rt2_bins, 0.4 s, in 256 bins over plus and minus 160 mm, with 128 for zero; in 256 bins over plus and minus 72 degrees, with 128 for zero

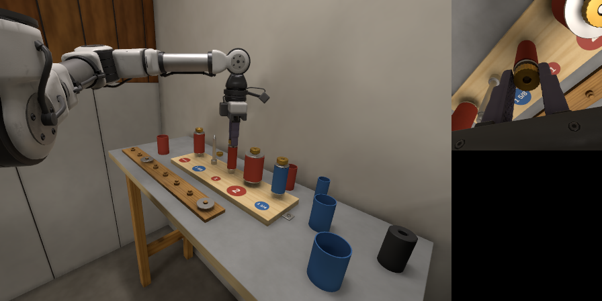R 715 -118 132, 1 0 -100, -84 -54 0, 27. Base. Camera 137 -335 327, 86 36 -35, 40 -92 4

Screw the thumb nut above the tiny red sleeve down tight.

0 128 128 128 129 128 48 206 128 128 128
